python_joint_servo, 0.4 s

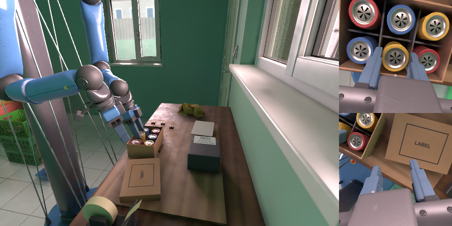R joints 1 -20 124 13 -89 -40, 368 -173 970, 26 22 -94, 64 -77 0, 46. L joints -47 -9 99 -15 -77 49, 359 -2 884, 34 0 -94, 0 -100 0, 42. Torso joints 830. Base. Camera 643 -684 1282, -19 90 -38, 98 20 -1
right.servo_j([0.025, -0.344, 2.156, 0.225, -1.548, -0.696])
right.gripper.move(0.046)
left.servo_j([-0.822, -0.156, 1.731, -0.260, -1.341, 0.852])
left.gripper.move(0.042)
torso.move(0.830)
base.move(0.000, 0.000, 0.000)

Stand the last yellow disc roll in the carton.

left.servo_j([-0.820, -0.152, 1.695, -0.261, -1.311, 0.858])
left.gripper.move(0.057)
